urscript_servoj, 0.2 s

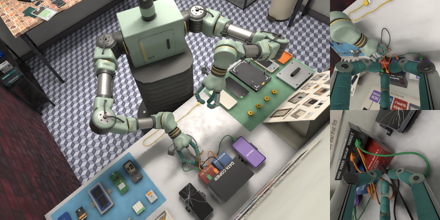R joints 87 20 -121 109 25 -71 -52, 601 -1 839, 80 33 -50, -46 -19 -87, 16, tips 0 -17 145, 13 8 145, -14 8 145. L joints 83 44 -59 130 121 -107 61, 438 109 1027, 30 -40 -87, -47 73 -50, 16, tips 0 16 132, 14 -8 133, -14 -8 132. Torso joints 309. Base. Camera 871 -105 1873, -49 4 -87, 30 95 -12
servoj([1.5251, 0.3556, -2.1141, 1.9006, 0.4396, -1.2382, -0.9009]) # right
rq_move(227) # right
set_thumb([0.000, -0.017, 0.145]) # right
set_index([0.013, 0.008, 0.145]) # right
set_middle([-0.014, 0.008, 0.145]) # right
servoj([1.4553, 0.7700, -1.0215, 2.2661, 2.1187, -1.8623, 1.0694]) # left
rq_move(226) # left
set_thumb([0.000, 0.016, 0.132]) # left
set_index([0.014, -0.008, 0.133]) # left
set_middle([-0.014, -0.008, 0.132]) # left
set_torso([0.309])
set_base([0.000, 0.000, 0.0000])

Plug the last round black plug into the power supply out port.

servoj([1.5080, 0.3417, -2.1178, 1.8570, 0.4212, -1.2087, -0.9071]) # right
rq_move(243) # right
set_thumb([0.000, -0.013, 0.144]) # right
set_index([0.010, 0.005, 0.143]) # right
set_middle([-0.010, 0.006, 0.143]) # right
rq_move(225) # left
set_index([0.014, -0.009, 0.133]) # left
set_base([0.000, 0.000, 0.0001])
